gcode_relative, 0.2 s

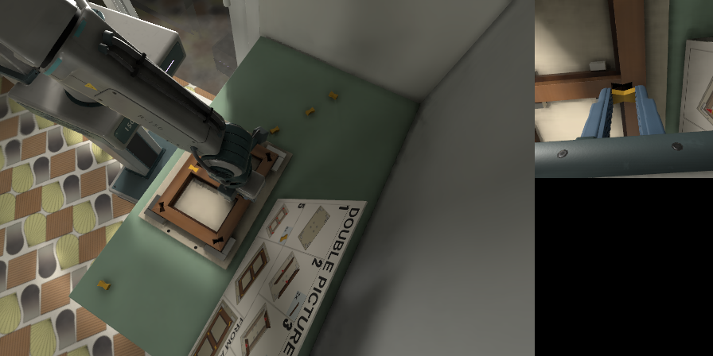R 506 -112 907, 0 0 -100, 99 -11 0, 23. Base. Camera 639 -255 1522, -14 30 -94, 92 40 -1

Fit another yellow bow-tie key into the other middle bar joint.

G91 G1 X-1.0 Y0.1 Z-6.2 A0.0 B0.0 C0.0 S0.1
